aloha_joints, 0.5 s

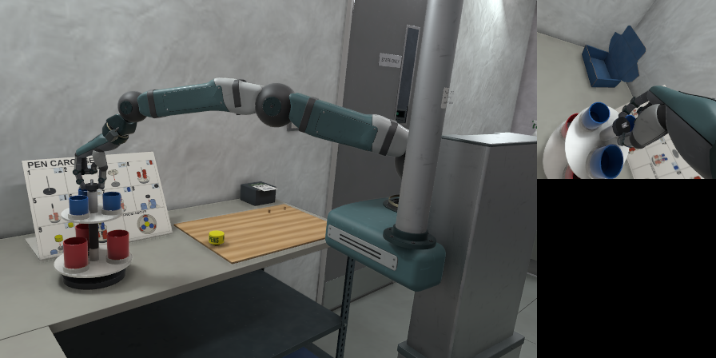R joints -43 68 33 42 0, 634 554 258, 0 0 -100, 73 68 0, 12, tips 5 28 125, 24 66 126, 7 44 70. Torso joints 772. Camera -502 788 564, 80 -55 -24, -55 -83 7
[-0.749, 1.186, 0.579, 0.730, -0.001, 0.13, 0.005, 0.028, 0.125, 0.024, 0.066, 0.126, 0.007, 0.044, 0.070, 0.772]

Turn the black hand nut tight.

[-0.749, 1.184, 0.582, 0.729, -0.001, 0.01, 0.015, 0.025, 0.124, 0.015, 0.069, 0.125, 0.007, 0.044, 0.069, 0.772]
